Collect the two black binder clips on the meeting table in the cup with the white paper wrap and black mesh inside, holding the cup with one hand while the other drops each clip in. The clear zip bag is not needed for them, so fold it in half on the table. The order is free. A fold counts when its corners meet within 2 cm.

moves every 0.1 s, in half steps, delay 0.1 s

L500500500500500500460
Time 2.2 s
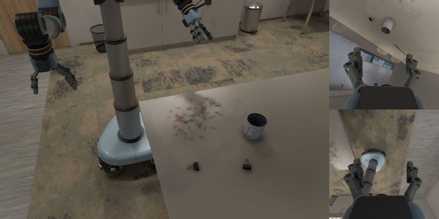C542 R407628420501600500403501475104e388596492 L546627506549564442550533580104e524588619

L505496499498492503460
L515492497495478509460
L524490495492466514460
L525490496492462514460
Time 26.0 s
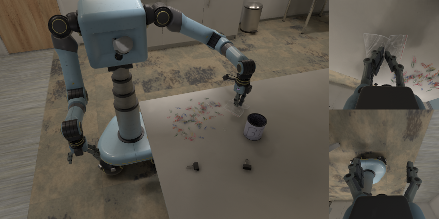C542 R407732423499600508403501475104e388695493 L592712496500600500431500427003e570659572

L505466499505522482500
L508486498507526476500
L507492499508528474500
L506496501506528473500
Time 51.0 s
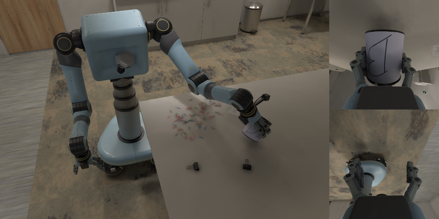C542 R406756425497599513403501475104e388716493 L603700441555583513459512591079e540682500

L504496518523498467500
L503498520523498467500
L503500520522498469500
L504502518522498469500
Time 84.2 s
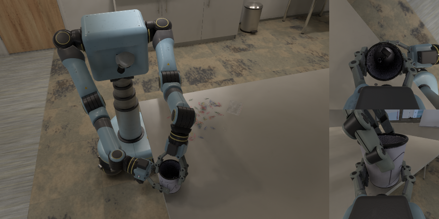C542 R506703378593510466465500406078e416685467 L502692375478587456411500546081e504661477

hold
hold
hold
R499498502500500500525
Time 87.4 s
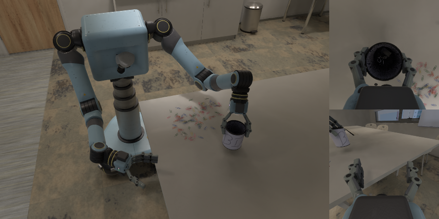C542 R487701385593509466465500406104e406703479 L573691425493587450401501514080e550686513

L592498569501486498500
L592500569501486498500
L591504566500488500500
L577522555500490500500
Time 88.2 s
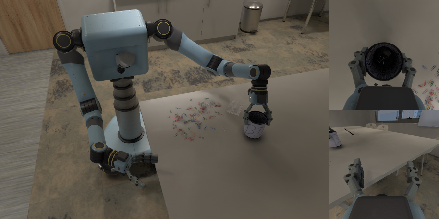C542 R487701385593509466465500406104e406703479 L601699445500587450400500501080e567680538

L499512502
hold
hold
L500498500500500500519
hold
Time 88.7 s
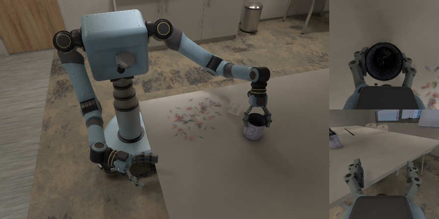C542 R487701385593509466465500406104e406703479 L601702445500587450400501501080e567682539

hold
hold
L497496501
L499476502
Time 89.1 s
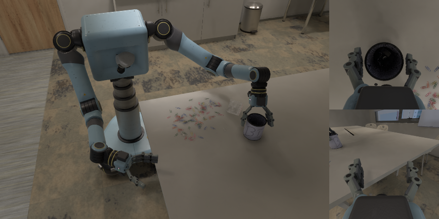C542 R487701385593509466465500406104e406703479 L601702445500587450400501501103e567682539

L500452504
L500422509
L498406515
L499396522
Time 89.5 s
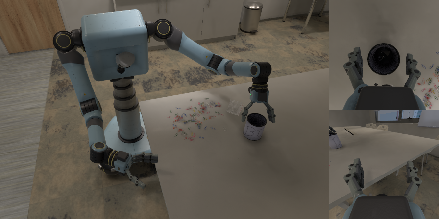C542 R487701385593509466465500406104e406703479 L601693446500587450400501501104e568678538

L499394530
L501394535
L500402537
L498438524
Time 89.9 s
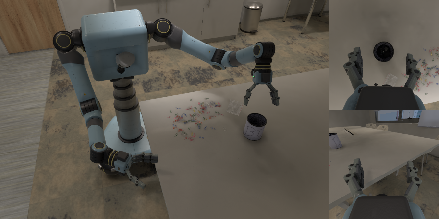C542 R487701385593509466465500406104e406703479 L601672451501587450400501500104e572670537

L499476511
hold
hold
hold
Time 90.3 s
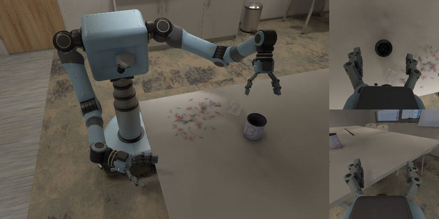C542 R487701385593509466465500406104e406703479 L601664454500587450400501501104e574666537

hold
hold
hold
hold
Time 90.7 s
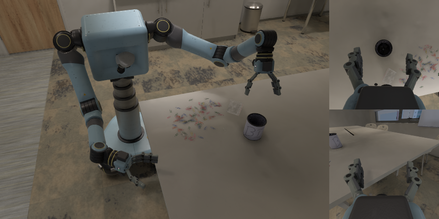C542 R487701385593509466465500406104e406703479 L601664454500587450400501501104e574666537

hold
hold
hold
hold
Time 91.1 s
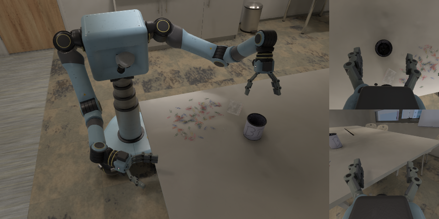C542 R487701385593509466465500406104e406703479 L601664454500587450400501501104e574666537

done
